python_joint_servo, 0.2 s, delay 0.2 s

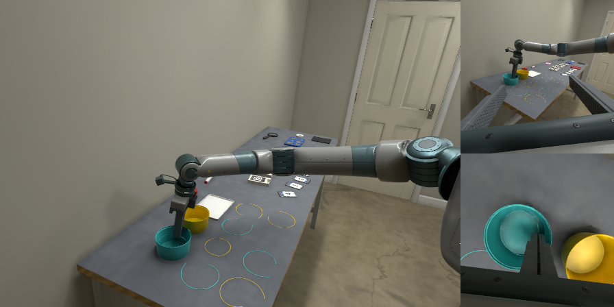R joints 60 54 -55 66 -114 85 32, 693 -578 47, 12 -6 -99, -43 -90 0, 2. L joints 48 32 -36 87 129 -72 129, 620 54 277, -16 -98 -7, -95 14 27, 128. Torso joints 758. Camera 804 286 685, -29 -89 -36, -96 29 6
right.servo_j([1.051, 0.939, -0.955, 1.155, -1.992, 1.491, 0.558])
right.gripper.move(0.002)
left.servo_j([0.846, 0.559, -0.636, 1.518, 2.257, -1.253, 2.259])
left.gripper.move(0.128)
torso.move(0.758)

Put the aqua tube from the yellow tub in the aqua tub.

right.servo_j([1.052, 0.938, -0.955, 1.151, -1.992, 1.491, 0.556])
right.gripper.move(0.012)
